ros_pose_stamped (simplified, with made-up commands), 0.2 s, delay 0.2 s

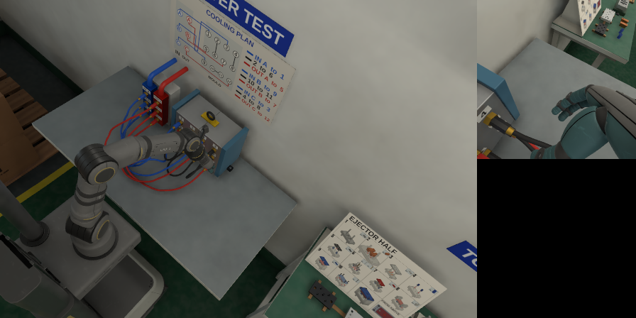R 514 -91 241, 39 37 -84, -2 -91 -41, 53, tips 13 7 104, 17 72 106, 3 72 105. Base. Camera -78 -442 1392, 51 19 -84, 61 -77 19
pose: {position: {x: 0.5144, y: -0.0906, z: 0.2407}, orientation: {x: -0.958, y: 0.051, z: -0.192, w: 0.205}}
gripper: {position: 0.0525}
thumb: {thumb_x: 0.0128, thumb_y: 0.0067, thumb_z: 0.1045}
index: {index_x: 0.0175, index_y: 0.0718, index_z: 0.1057}
middle: {middle_x: 0.0033, middle_y: 0.0718, middle_z: 0.1050}
base: {forward: 0.0000, left: 0.0000, turn_left: 0.000}

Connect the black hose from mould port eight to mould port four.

pose: {position: {x: 0.4407, y: -0.1308, z: 0.2970}, orientation: {x: -0.959, y: 0.052, z: -0.188, w: 0.205}}
gripper: {position: 0.0528}
thumb: {thumb_x: 0.0129, thumb_y: 0.0068, thumb_z: 0.1045}
index: {index_x: 0.0172, index_y: 0.0724, index_z: 0.1058}
middle: {middle_x: 0.0033, middle_y: 0.0719, middle_z: 0.1050}
